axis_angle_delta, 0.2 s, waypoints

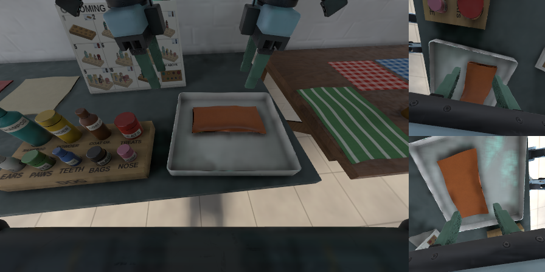R 523 -103 211, -1 10 -99, -100 1 1, 60. L 522 108 211, 0 -10 -100, 100 1 0, 60. Base. Head 0 54. Camera 221 -1 385, 58 0 -81, 0 -100 0

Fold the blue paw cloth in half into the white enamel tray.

right position: 0.0 0.1 0.1; rotation: -0.03 -0.99 -0.12 0.6
left position: -0.1 0.1 0.0; rotation: 0.24 -0.95 0.20 0.4
base: -0.1 4.0 0.2
head: -0.5 -0.2
